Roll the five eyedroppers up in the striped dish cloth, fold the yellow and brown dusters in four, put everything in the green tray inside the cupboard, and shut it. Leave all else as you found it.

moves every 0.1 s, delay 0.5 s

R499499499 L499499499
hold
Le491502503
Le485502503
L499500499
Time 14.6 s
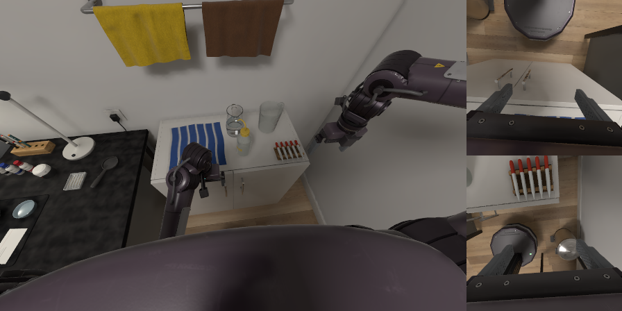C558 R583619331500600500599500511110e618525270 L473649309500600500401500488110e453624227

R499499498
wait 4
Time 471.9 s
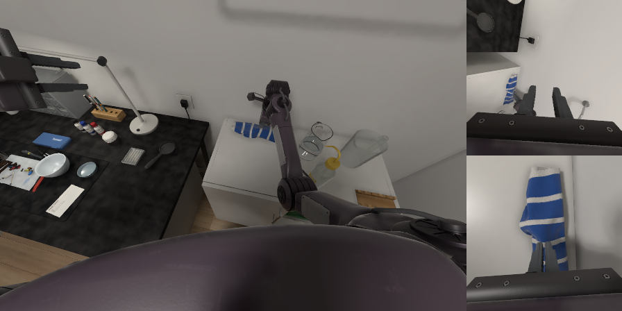C558 R532641383489598515524488596007e545609287 L417548330529553580494418557028e368547217

R502501501
R502502501498500500509
R502502500
R502503500499500501500
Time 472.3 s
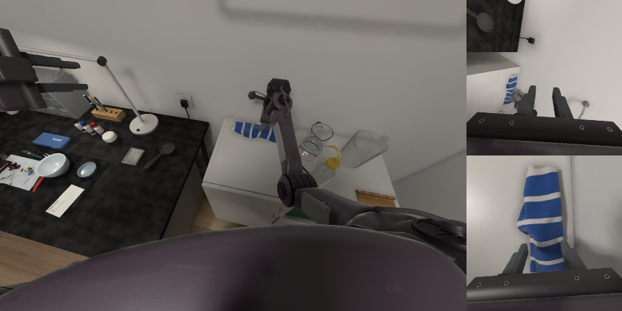C558 R533641384489599512524491597065e545608289 L417548330529553580494418557028e368547217

R502508500499500501500
R501511500499500500500
R501512500499500500500
R501512499
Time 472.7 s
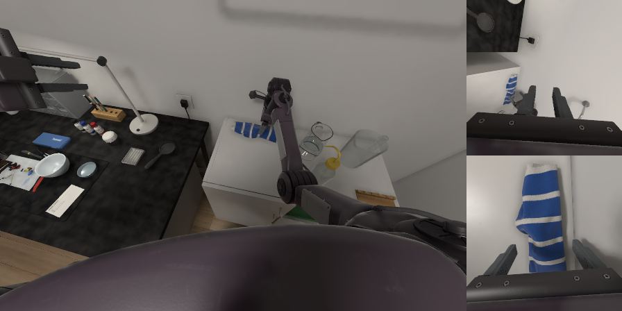C558 R534642385488599509524494597100e544606291 L417548330529553580494418557028e368547217

R501512499499500501500
R501512499
R501512499
R500512499500500500500
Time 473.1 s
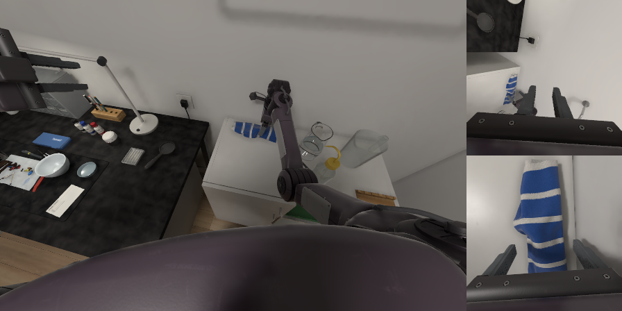C558 R534646385487599507524496597100e544606292 L417548330529553580494418557028e368547216

R500511499499500500500
R501508499
R502504498
hold
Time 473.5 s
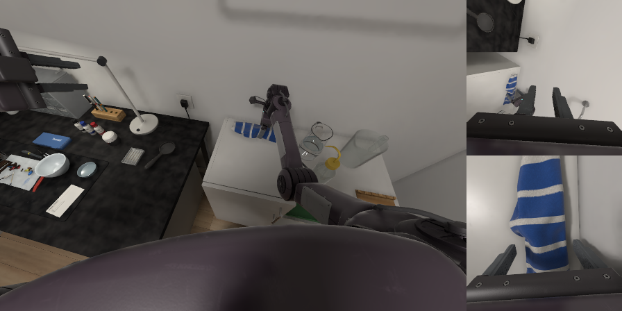C558 R534651386487599506524497597100e544605292 L417548330529553580494418557028e368547216

R501499499
hold
R501500500500500499497
R501500500499500498500
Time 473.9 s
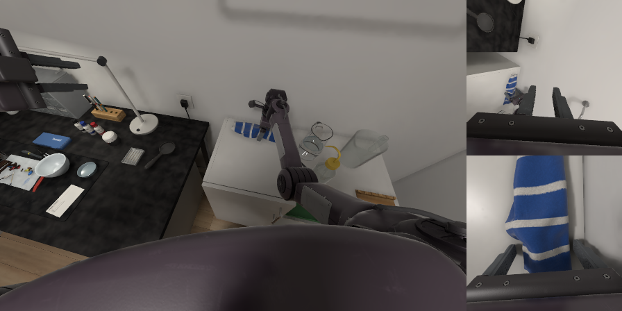C558 R534656386487599505524498597100e544605292 L417548330529553580494418557028e368547216

R501500499498500497500
R501500499498500496500
R502500499499500496500
R502500499500500497497
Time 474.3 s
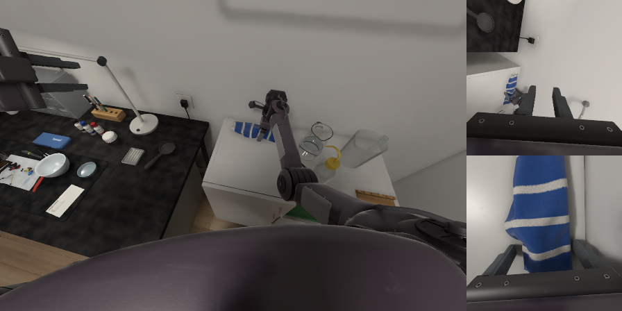C558 R534657386487599505524498597100e544606292 L417548330529553580494418557028e368547216

R501500499500500498500
R500500499500500499497
hold
R501499499500500500497
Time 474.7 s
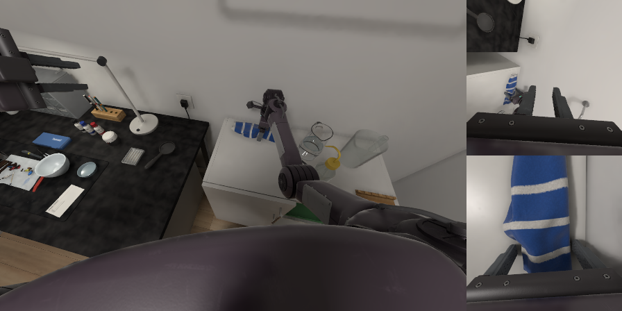C558 R534657386493600502524499597097e545604294 L417548330529553580494418557028e368547216

hold
R501500499500500500497
hold
R501500499500500500497
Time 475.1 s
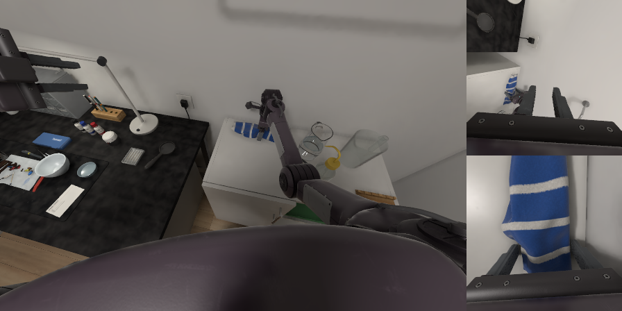C558 R534657386495600502524499597091e546604294 L417548330529553580494418557028e368547216

hold
R501500500500500500497
hold
R501500500501500501497
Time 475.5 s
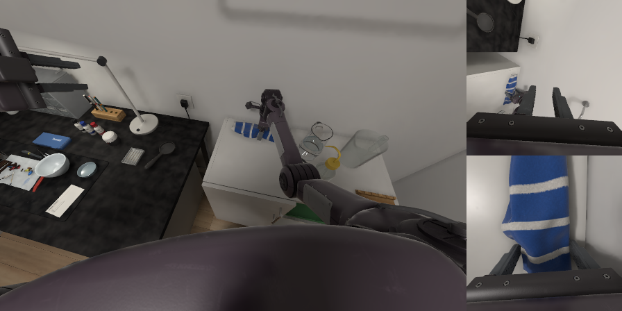C558 R534657386495600502524499597085e546604294 L417548330529553580494418557028e368547216

hold
R501500499501500500497
hold
R501500499500500500497
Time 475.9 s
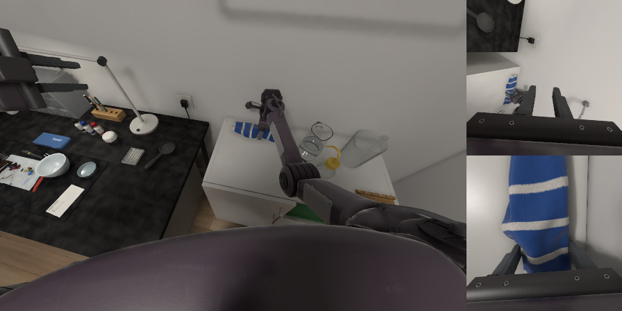C558 R534657386495600501524500597079e546603295 L417548330529553580494418557028e368547217

hold
R501500499500500500497
hold
R501500499501500500497
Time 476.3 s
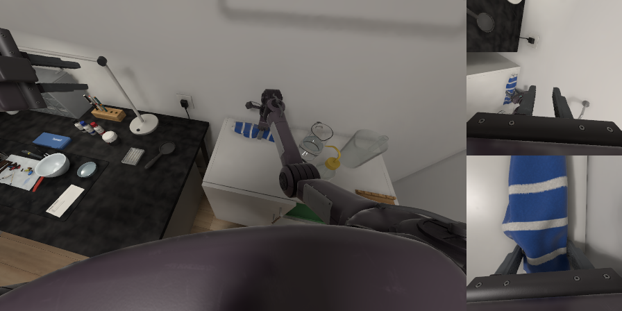C558 R534657386495600502524499597073e546604294 L417548330529553580494418557028e368547217

hold
R501500499500500500497
hold
R501500500500500500497
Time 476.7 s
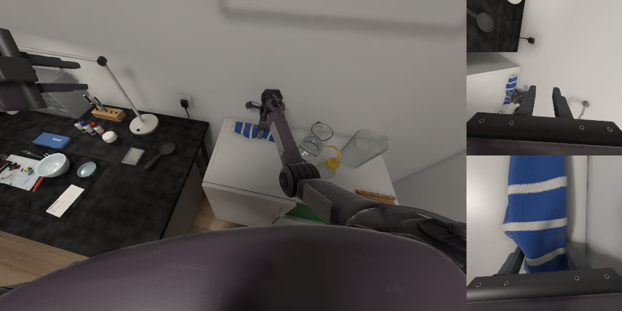C558 R534657386495600502524500597067e546603294 L417548330529553580494418557028e368547217

hold
R501499500501500500497
hold
R501500499500500500497
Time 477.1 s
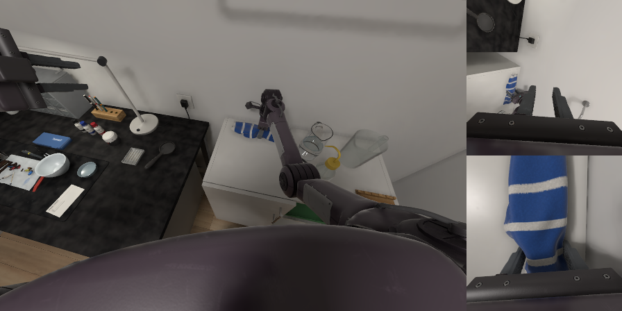C558 R534657386495600502524500597062e546603294 L417548330529553580494418557028e368547217

hold
R501500499500500500497
hold
R501499499501500501497
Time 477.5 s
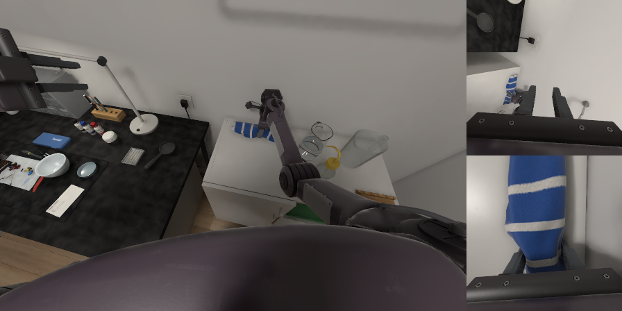C558 R534657386495600502524499597056e546603294 L417548330529553580494418557028e368547217

hold
R500500499500500500497
hold
hold
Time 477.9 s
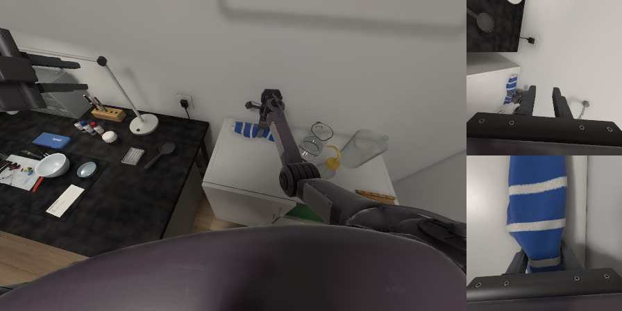C558 R534657386495600502524500597050e546603295 L417548330529553580494418557028e368547217

hold
hold
hold
hold
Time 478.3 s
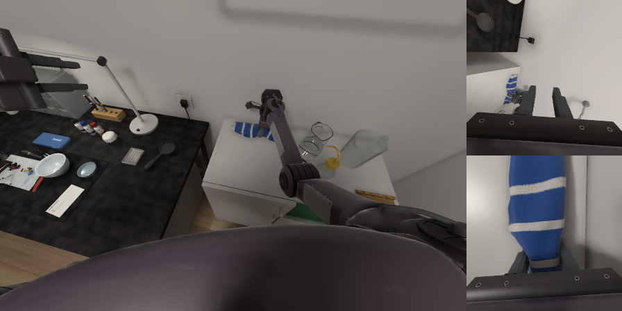C558 R534657386495600502524499597044e546603294 L417548330529553580494418557028e368547217

hold
hold
hold
hold
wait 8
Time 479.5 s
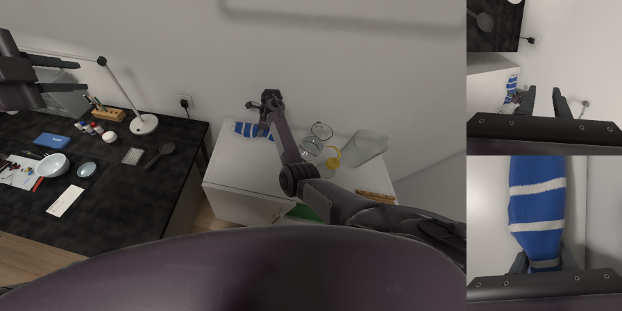C558 R534657386495600502524499597044e546603295 L417548330529553580494418557028e368547217

hold
hold
R501500499500500500497
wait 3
R501499499501500501497
hold
R501500500500500500497
hold
R501500499500500500497
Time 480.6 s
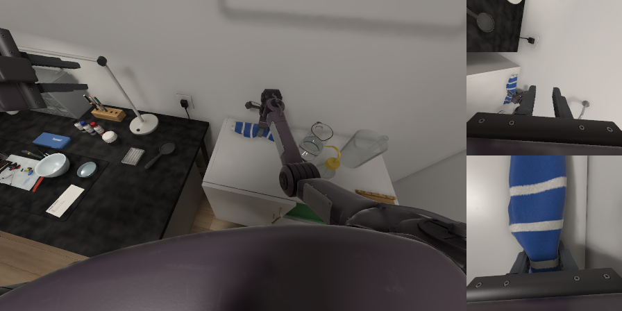C558 R534657386495600501524500597041e546603295 L417548330529553580494418557028e368547217

hold
R501499499501500500497
hold
hold
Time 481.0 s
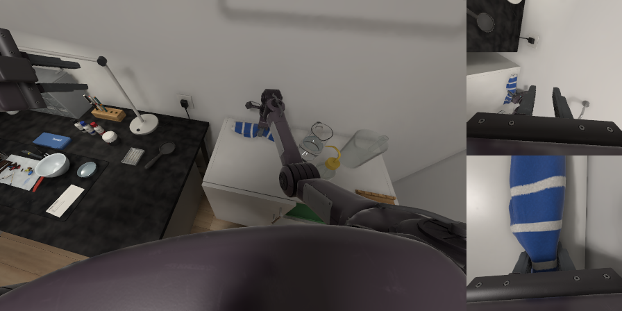C558 R534657386495600502524500597036e546603295 L417548330529553580494418557028e368547217

R501500499500500500497
hold
R501500499500500500497
hold
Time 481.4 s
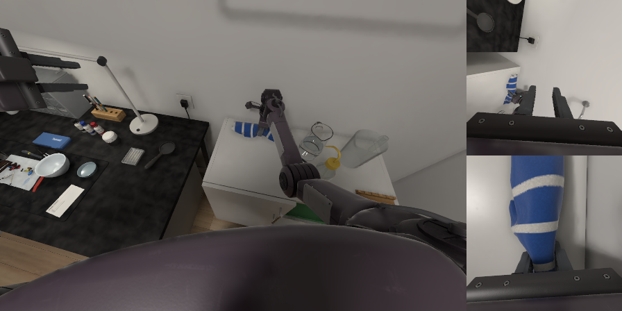C558 R534657386495600502524499597030e546604294 L417548330529553580494418557028e368547216

hold
hold
R501498499504500499500
R501496499508500498500
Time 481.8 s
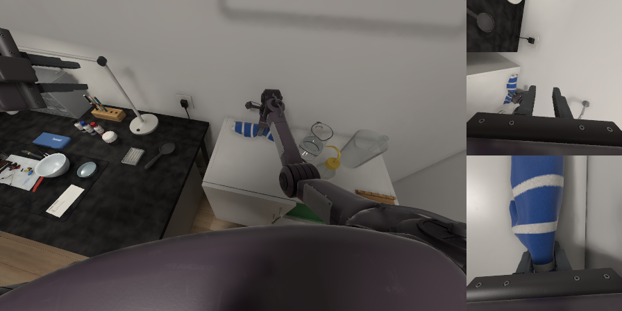C558 R534657386495600502524499597028e546604294 L417548330529553580494418557028e368547217

R501494498511500498500
R501493497513500497500
R501494497514500497497
R501495497515500497500
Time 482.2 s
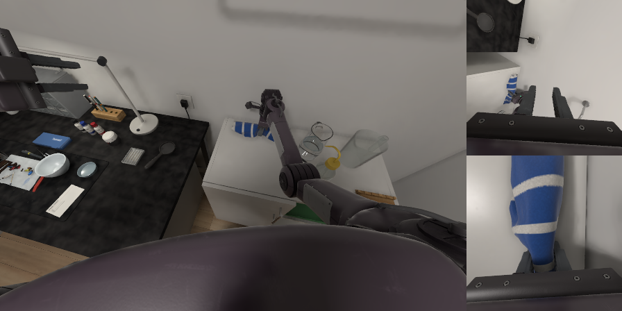C558 R534657386495600503524498597028e546604294 L417548330529553580494418557028e368547217

R500496498515500496500
R500497498515500496500
R501496497515500497497
R501496497515500497500
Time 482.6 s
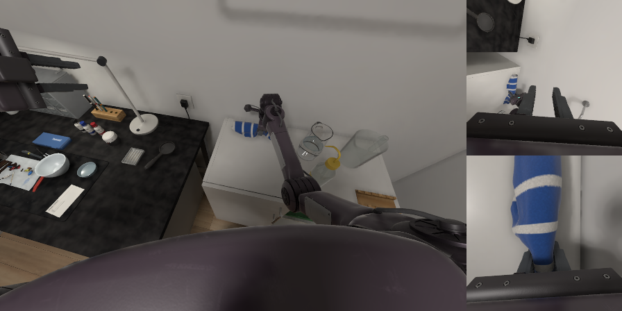C558 R534655385500598520523480595026e548610286 L417548330529553580494418557028e368547216

R500496498515500497497e517506484
R500496497515500496500e518504486
R500496497515500496497
R500496497515500497500
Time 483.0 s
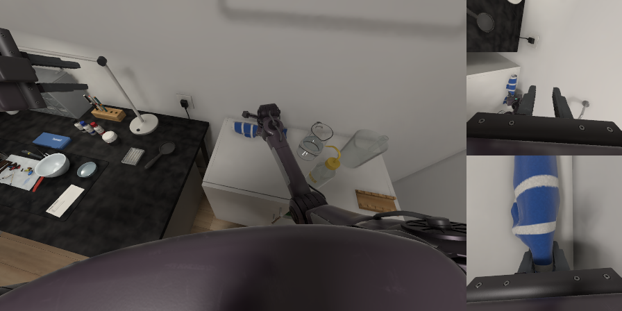C558 R534653385506589545521455587023e556618274 L417548330529553580494418557028e368547217

R500495496515500497500
R500494496515500496500
R500495497515500496500
R499494497514500497500
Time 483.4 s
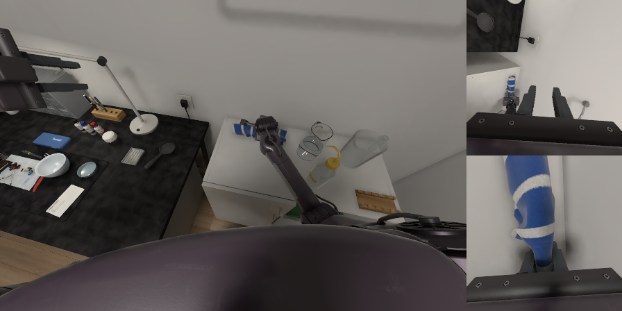C558 R534652384510578562518438576020e562620269 L417548330529553580494418557028e368547217

R499494496514500497500
R499493495514500496500
R499492495514500496500
R499491496514500497500
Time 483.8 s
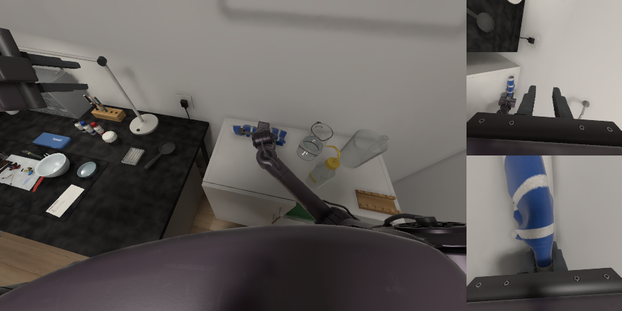C558 R533650383514561578514421560020e571619265 L417548330529553580494418557028e368547217

R499491495513500497500
R499490495513500497500
R498490494513500497500
R498489493512500497500
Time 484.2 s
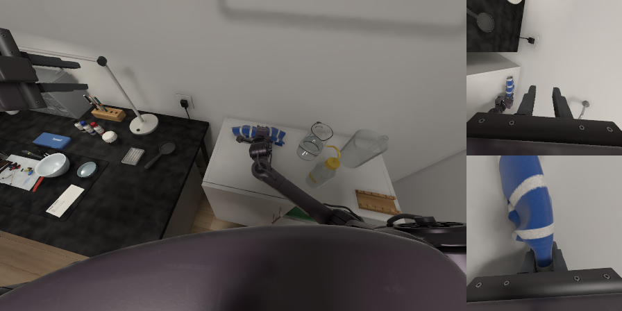C558 R532647381516542589510409541020e575619263 L417548330529553580494418557028e368547217

R497488493511500498500
R496487493510500498500
R496485492509500498500
R495484492508500498500
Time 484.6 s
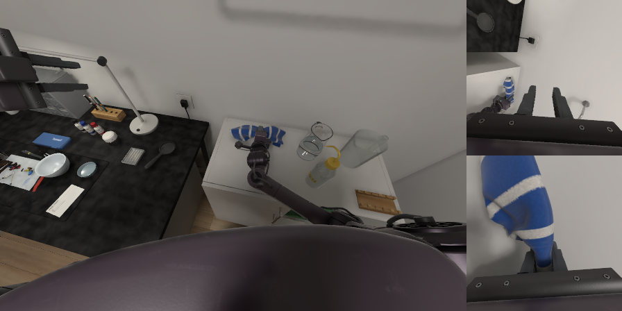C558 R531643379518520596505402520020e574619262 L417548330529553580494418557028e368547217

R496486493507500499500
R497489494506500499500
R499494496
hold
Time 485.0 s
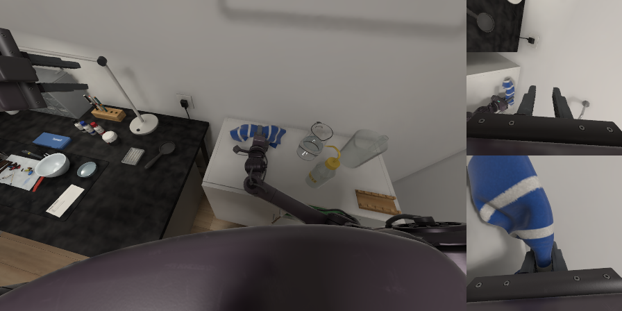C558 R530638376518506598501400506020e573620262 L417548330529553580494418557028e368547217

hold
hold
hold
hold
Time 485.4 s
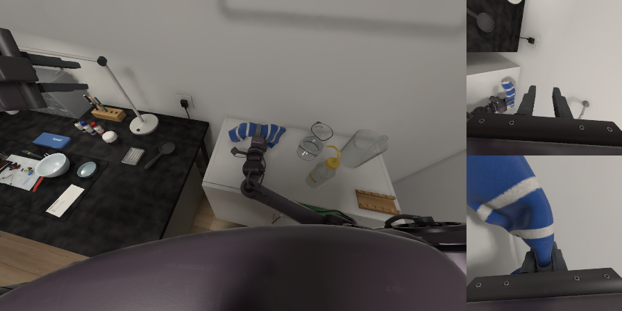C558 R528633374518497598499400497020e572620261 L417548330529553580494418557028e368547217

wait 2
B497501500
B488505500
R501498498 B476511500
B464516500
B454520500
B448523501
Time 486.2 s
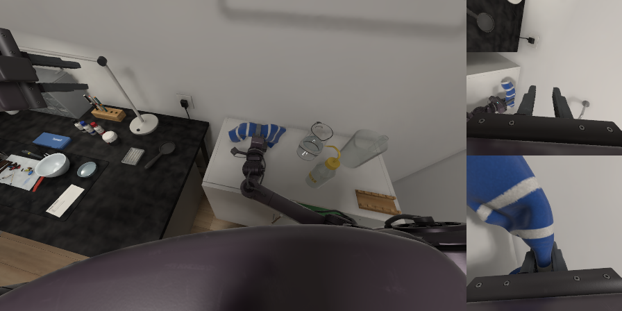C558 R528633374518497598499400497020e572620261 L417548330529553580494418557028e368547217

B445524501
B446524500
B451522500
B458519500
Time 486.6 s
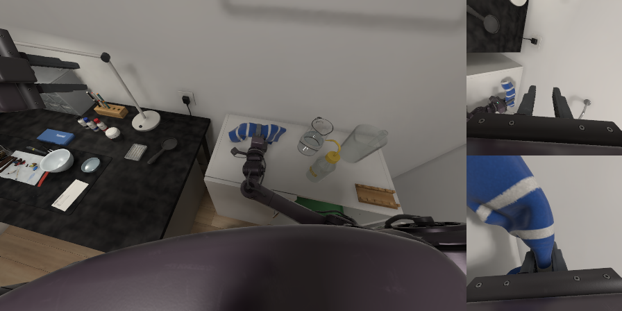C558 R527633372518497598499400497020e572620259 L417548329529554579494418557028e368547214

B467514500
B478509500
B491504500
hold
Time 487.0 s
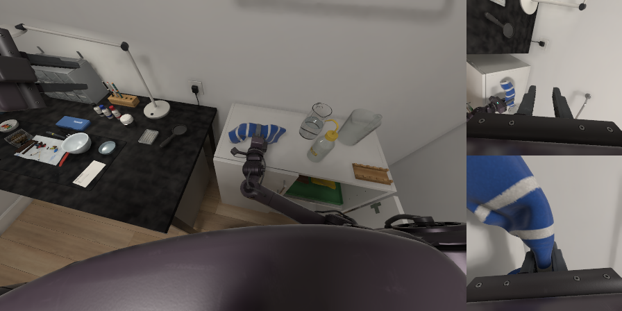C558 R528632374518496598499400496020e572620261 L417547330529553580494418557028e368547217

hold
hold
hold
hold
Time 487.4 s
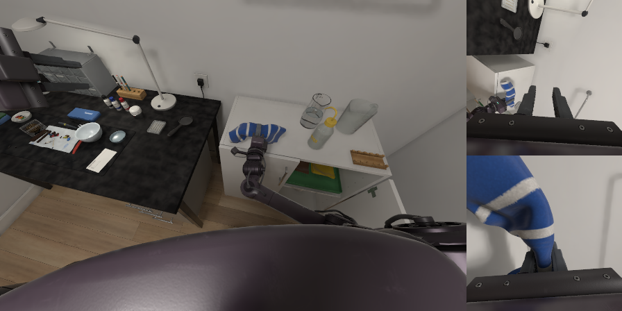C557 R528632375518496598499400496020e573620263 L418547331529553580493418557028e369547220

hold
hold
hold
hold
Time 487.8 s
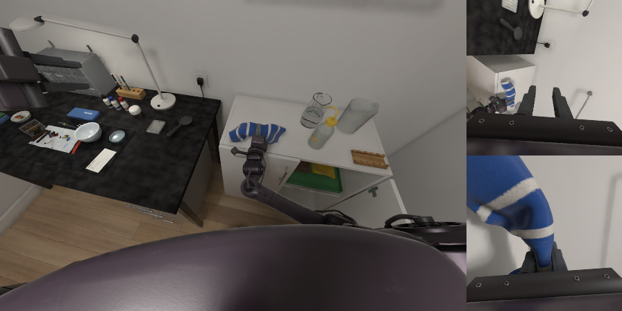C558 R528633374518497598499400497020e572620260 L417548331529554579494418557028e368547217

hold
hold
hold
hold
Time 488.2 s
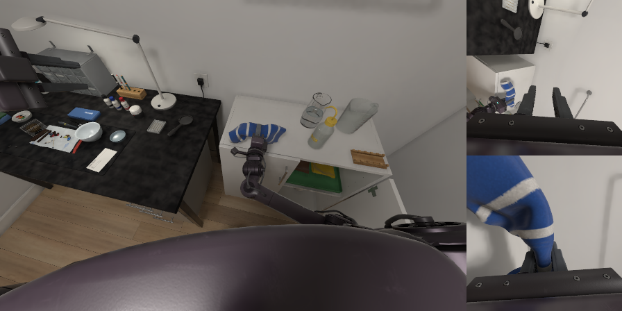C558 R528632374518497598499400497020e572620261 L417547330529553580494418557028e368547217

R500496490498500501500
R500492480495501501500
R501488473493501502500
R502488470491501503500
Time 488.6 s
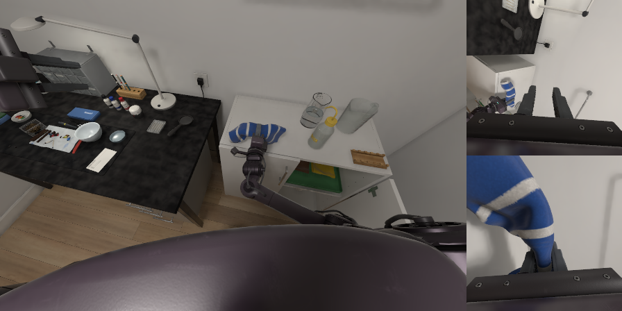C558 R528632374518497598499400497020e572620261 L417548330529553580494418557028e368547217

R506490470490501503500e507501480
R511492472490501502500
R518494475491501502500
R524497477491501503500
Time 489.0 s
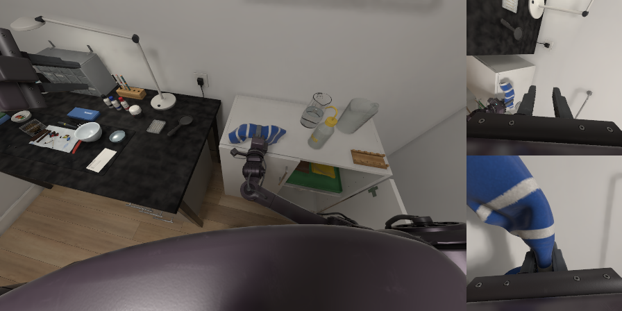C558 R527631370519500598500400500020e574620258 L417548330529553580494418557028e368547217

R529499480492501502500
R531500482494501502500
R531500484494501502500
R532500485494501502500
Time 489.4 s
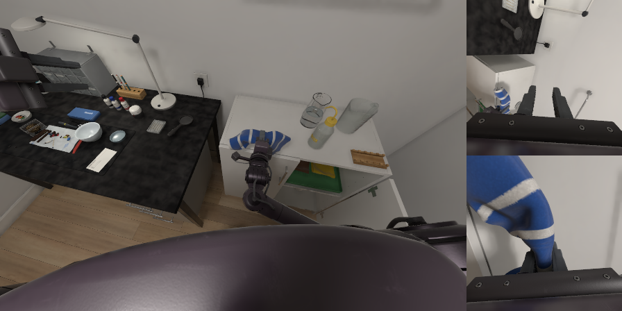C558 R530627357520516597504401515020e578621250 L417548330529553580494418557028e368547217

R532500486495501502500
R533500486495500502500
R533500487494500501500
R534500488494501501500e539457501
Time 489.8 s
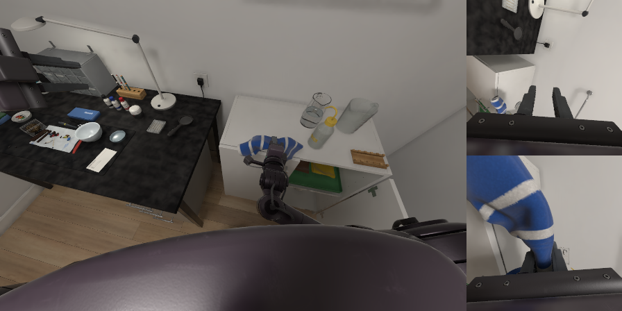C558 R541626348520528594508404527019e589616243 L417548331529553580494418557028e368547217

R534499489496501501500
R533498489498501501500
R532498490498500501497
R531499491
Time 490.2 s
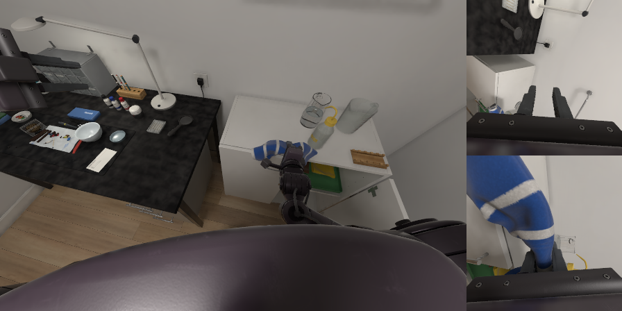C558 R555626342520537591510407535019e604605238 L417548331529553580494418557028e368547217

R528499492499500500500
R527498492e499430549
R528498492499500500500e489434547
R532497491e483442539
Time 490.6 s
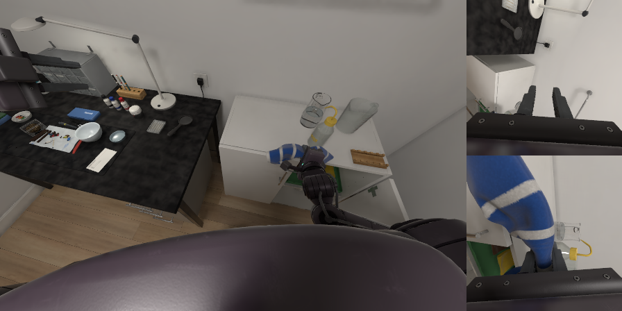C558 R569626337520543588512410541019e621583240 L417548331529553580494418557028e368547217

R534497490499501500500
R534497490
R533497490
R533497489
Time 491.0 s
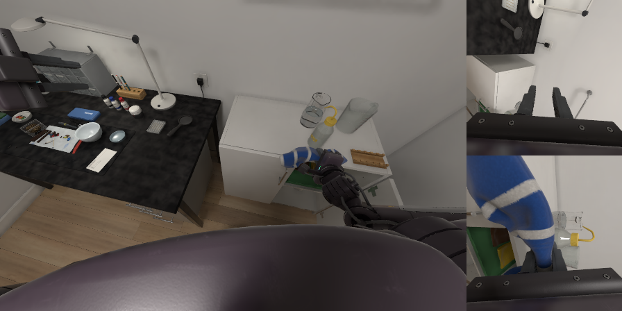C558 R582626333519545587512411543019e627549258 L417547331529553580494418557028e368547217

R533496489499500500500
R533496490
R531496490
R528496490e500494494
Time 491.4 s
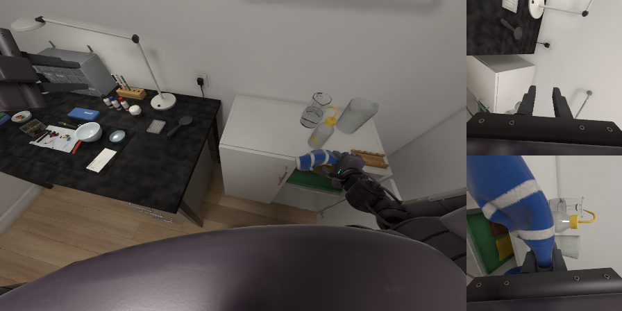C558 R596625330519546587513411545019e620528270 L417547330529553580494418557028e368547217

R523497492
R517497493
R511498495
hold
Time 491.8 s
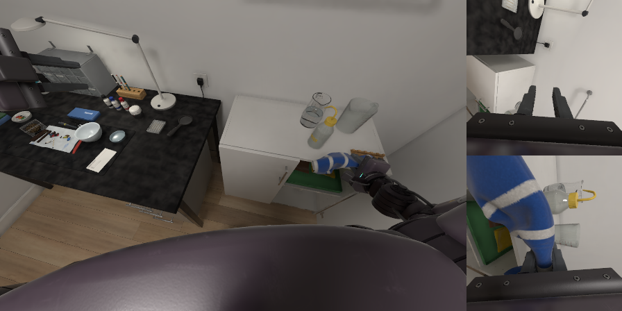C558 R611624325519547586513412546019e615519273 L417547330529553580494418557028e368547217

hold
hold
hold
R500499499
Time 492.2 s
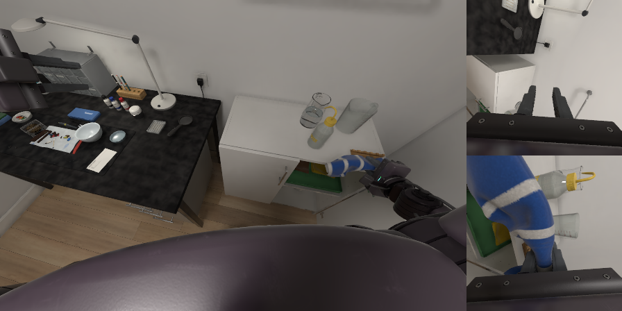C558 R621623322519547586513412545019e614517272 L417548331529553580494418557028e367547217

hold
R499499499
hold
hold
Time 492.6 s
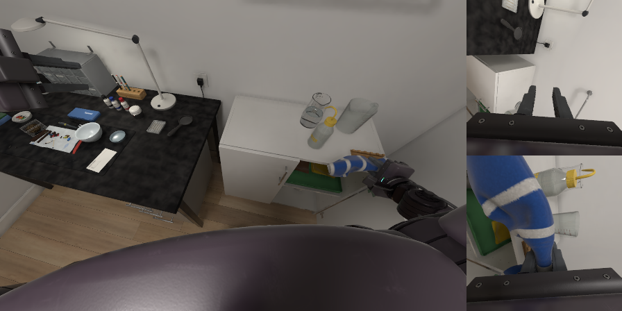C558 R622623322519547586513412546019e615517272 L417548331529553580494418557028e368547217

hold
hold
hold
hold
